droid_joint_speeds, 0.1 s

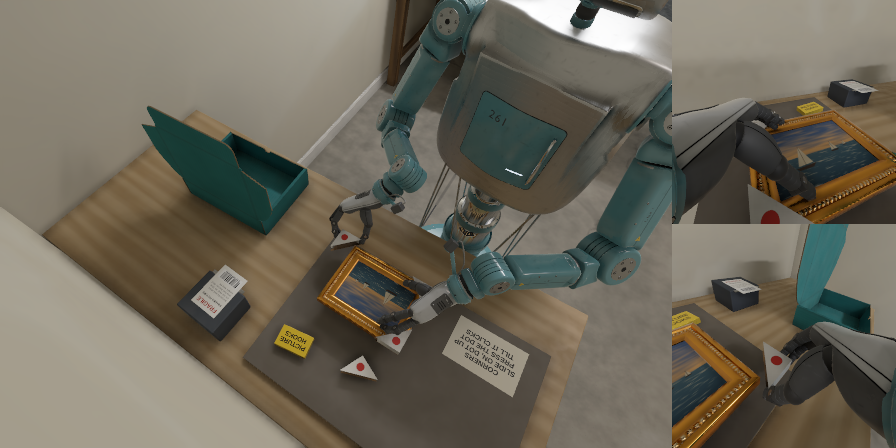R joints 18 16 -38 112 -22 -96 109, 477 -173 75, 45 21 -87, 42 -91 -1, 50, tips 15 13 125, 21 80 125, 4 77 125. L joints 28 17 -38 94 19 -47 64, 545 29 92, 16 -65 -74, -98 -16 -8, 96, tips 16 13 123, 21 -104 125, 5 -107 125. Torso joints 398. Base. Camera 850 139 922, -38 -37 -85, -68 73 -1

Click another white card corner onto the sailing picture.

[0.01, -0.06, -0.07, -0.04, -0.18, -0.05, 0.08, 0.63, 0.000, 0.000, 0.000, 0.000, 0.000, 0.000, 0.000, 0.000, 0.000, 0.00, 0.00, 0.00, 0.00, 0.00, 0.00, 0.00, 0.00, -0.011, -0.003, 0.002, 0.000, 0.000, 0.000, 0.000, 0.000, 0.000, 0.000, 0.000, 0.000, 0.00]
